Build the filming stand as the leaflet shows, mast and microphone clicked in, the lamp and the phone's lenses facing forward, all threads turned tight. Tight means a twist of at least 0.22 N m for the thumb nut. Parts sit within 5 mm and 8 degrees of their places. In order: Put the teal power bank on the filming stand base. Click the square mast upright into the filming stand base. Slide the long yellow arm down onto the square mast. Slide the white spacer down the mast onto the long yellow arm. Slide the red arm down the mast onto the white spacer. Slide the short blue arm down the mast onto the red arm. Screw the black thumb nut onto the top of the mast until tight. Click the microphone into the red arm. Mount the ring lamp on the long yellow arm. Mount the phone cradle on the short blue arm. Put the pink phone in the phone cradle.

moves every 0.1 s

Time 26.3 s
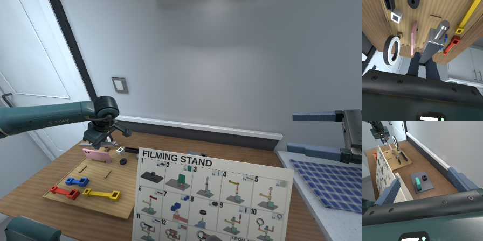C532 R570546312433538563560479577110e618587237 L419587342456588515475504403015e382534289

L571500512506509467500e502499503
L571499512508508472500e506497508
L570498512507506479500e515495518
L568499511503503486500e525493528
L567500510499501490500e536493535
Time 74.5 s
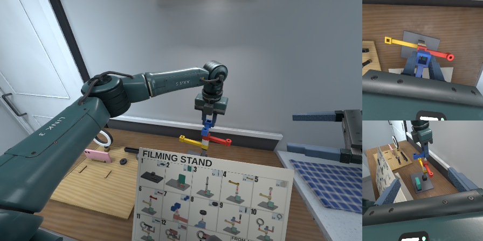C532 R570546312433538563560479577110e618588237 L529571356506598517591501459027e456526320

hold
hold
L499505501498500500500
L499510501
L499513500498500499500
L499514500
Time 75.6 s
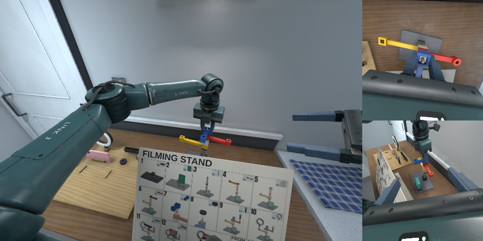C532 R570546312433538563560479577110e618588237 L529581356507599515591500459027e455531321

L500508500
hold
L500501500
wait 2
L500501500500500500511
hold
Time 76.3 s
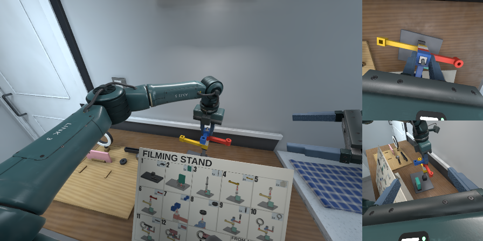C532 R570546312433538563560479577110e618588237 L529583356507599515591500459031e455532321

hold
L500500500
L500496500
L500489500
L498478500
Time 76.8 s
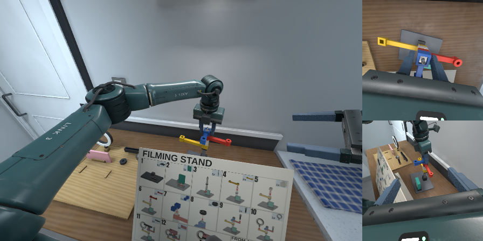C532 R570546312433538563560479577110e618588237 L529581356507599515591500459038e455531321

L494467500499500500500
L480470500500499500514
L461486500501498498500
L448505501504497496500
L444517502508496495500
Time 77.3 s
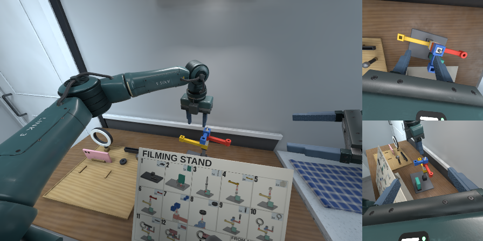C532 R570546312433538563560479577110e618588237 L514571356509598518592498461052e439527320

L443522502510496496500
L443522501510496497500
L444522501507496499500e446510480
L442523500503496502500e453508478
L441522500501496503500
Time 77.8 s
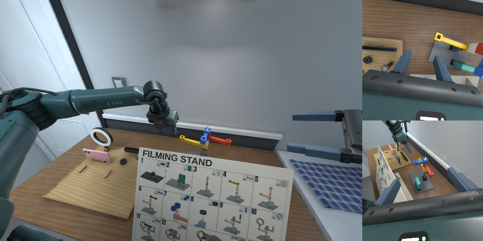C532 R570546312433538563560479577110e618587237 L483583357511594533595500468052e407533311

L441523499499495504500
L440524498495495505500
L441524497490496505500
L441524496485496504500
L442524494482496503500
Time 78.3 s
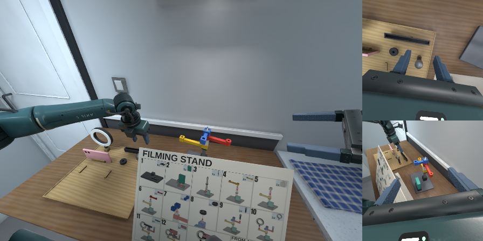C532 R570546312433538563560479577110e618587237 L451596356502598520597503476052e390539299

L444525495483497502500
L449526496487497501500e490505488
L460530497492497500500e491506490
L474533499e495507494
L487531499
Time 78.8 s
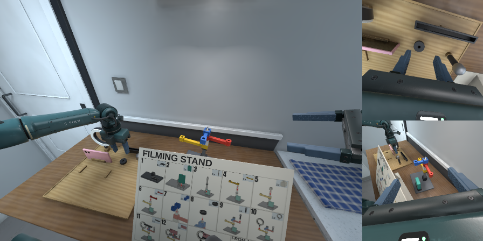C532 R570546312433538563560479577110e618587237 L428611354501600500598499480052e385543293

L496524500500500501500
L500514500
L501505500
L500501500
hold
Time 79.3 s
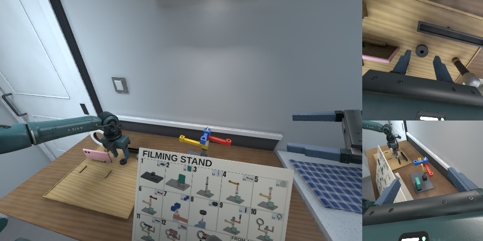C532 R570546312433538563560479577110e618588237 L426618354500600500598500480052e385545294

hold
L500505500
L499510499
L499517499501500500500
L499521500
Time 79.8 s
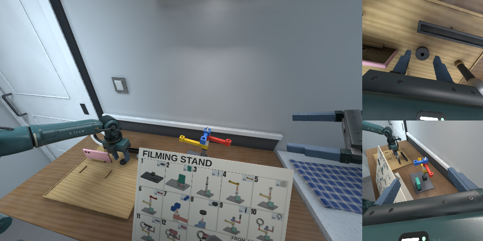C532 R570546312433538563560479577110e618588237 L426624353500600500598500480052e385546294

L499518500
L499512500
L500506500
hold
hold
L500500500500500500460
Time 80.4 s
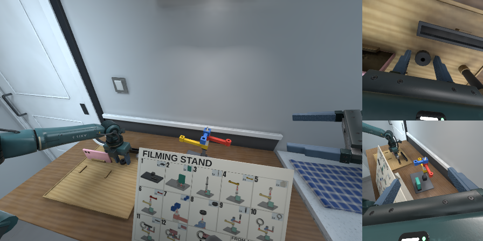C532 R570546312433538563560479577110e618588237 L426628353500600501598500480052e386548294

L500500500500500500460
L500500500500500500460
L500500500500500500460
L500500500500500500466
hold
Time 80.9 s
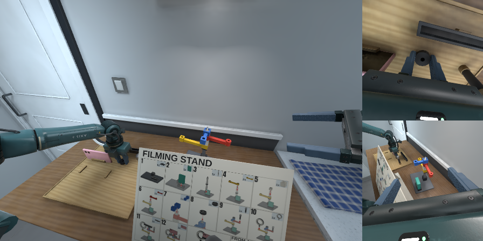C532 R570546312433538563560479577110e618588237 L426629353500600501598500480032e386548294

hold
hold
L500492500
L500483500
L501470500500499500500
L502460500
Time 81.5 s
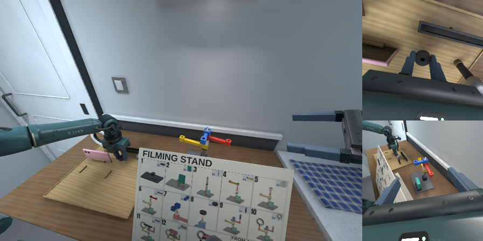C532 R570546312433538563560479577110e618588237 L426619353500600501598500481032e385546293

L507455500500497500500
L515454501500494500500
L528458502502490500500e508486509
L540463503505486499500e512487514
L550471504511482498500e513489514
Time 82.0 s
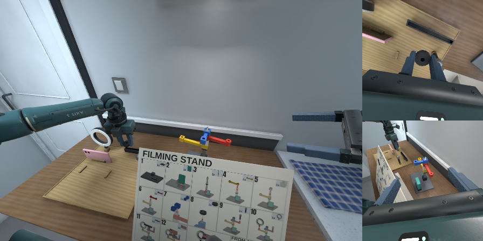C532 R570546312433538563560479577110e618588237 L440597354500600507600500499032e387540295

L558476505515479496500e517491517
L561478506516478492500e519492518
L562478505514478489500e523491520
L562480503507479488500
L562481502501479488500
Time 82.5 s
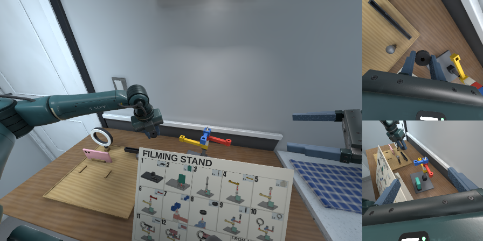C532 R570546312433538563560479577110e618587237 L473585357507595530591482537032e399534306

L562480502497479489500
L561480501494479490500
L560481499489479494500
L559481498485479498500
L558481498483478501500
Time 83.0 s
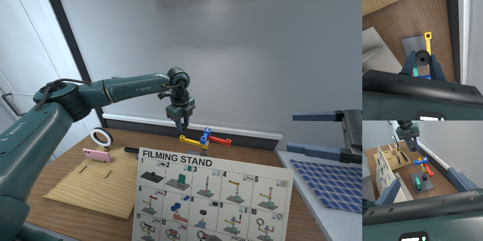C532 R570546312433538563560479577110e618587237 L505574356507599515567484573032e428530319

L555482498483479504500
L553485498488480504500
L548489499494482503500
L531499500498488501500
L514509500499494500500
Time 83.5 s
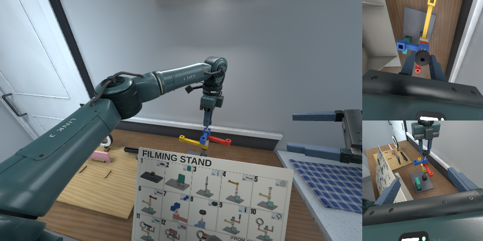C532 R570546312433538563560479577110e618587237 L528570355500600500542501591032e463526318

L502510502
hold
L500501500
hold
hold
hold
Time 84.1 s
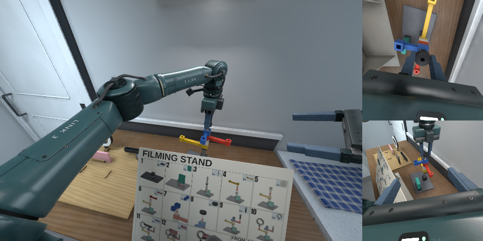C532 R570546312433538563560479577110e618587237 L529572355500600499541501591032e465527318

L499503500501500501500
L499505500501500502500
L500507500
L500507500
L500507500
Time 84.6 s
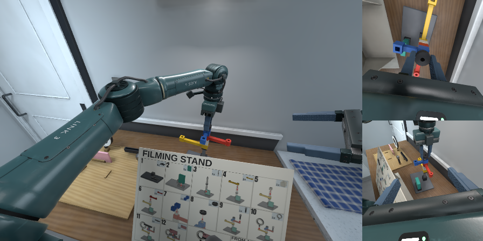C532 R570546312433538563560479577110e618587237 L529575355498600500541501591032e465528318

L500506500
L500504500
hold
hold
L500501500500524500500
L500502500499548500500
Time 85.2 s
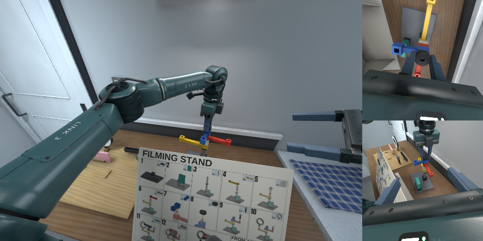C532 R570546312433538563560479577110e618587237 L529576355498600500553501585032e465529319

L499502500499558500500
L499502500499559500500
L499502500499559501500
L499502500499558501500
L499502500499558501500
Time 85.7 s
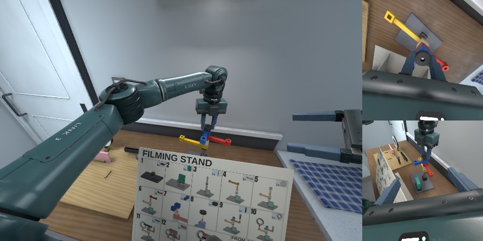C532 R570546312433538563560479577110e618587237 L529576355499600500600501493032e464530319

L499502500499558501500
L499502500499559501500
L499502500499559501500
L499502500499558501500
L499502500499558501500
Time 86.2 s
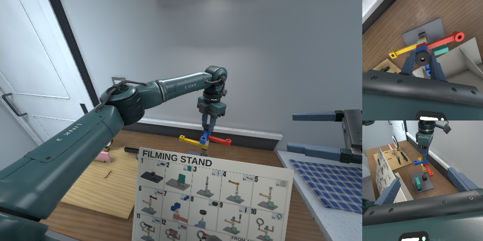C532 R570546312433538563560479577110e618587237 L529576356499600500542501409032e464531319

L499502500499558501500
L499502500499558501500
L499502500499559501500
L499502500499559501500
L499502500499559501500
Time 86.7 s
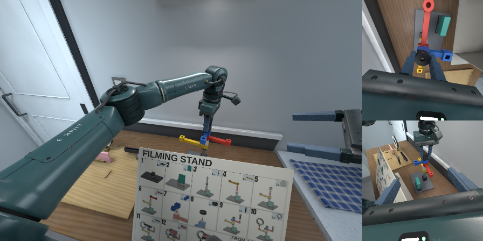C532 R570546312433538563560479577110e618587237 L529576356499600501439500421032e464532319

L499502500499558501500
L499502500499558501500
L499502500499558502500
L499502500499559502500
L499502501499559502500
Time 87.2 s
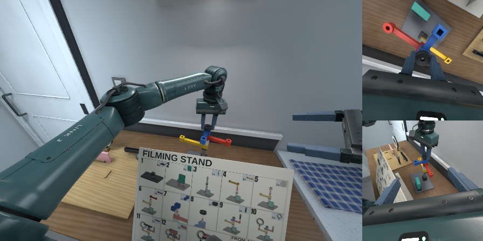C532 R570546312433538563560479577110e618587237 L529576355499600500401499516032e464532319

L499502501499558502500
L499502500500555501500
L499502500500535501500
hold
hold
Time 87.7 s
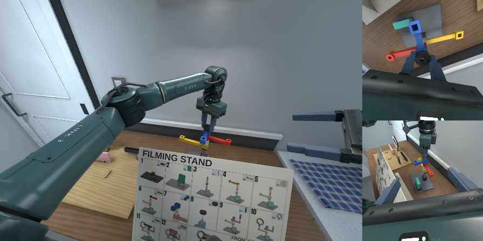C532 R570546312433538563560479577110e618587237 L529576355499600500437499578032e465532319

hold
L499502501500501501510
L499502501500501501509
hold
hold
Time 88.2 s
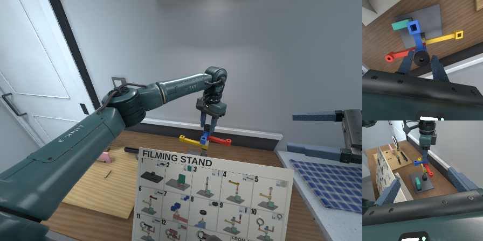C532 R570546312433538563560479577110e618587237 L529576356498600500438499578041e465533319

L500499499501486500500
L500499500501463500500
L500500500500447500500
L500500500500442499500
L500500500501441500500
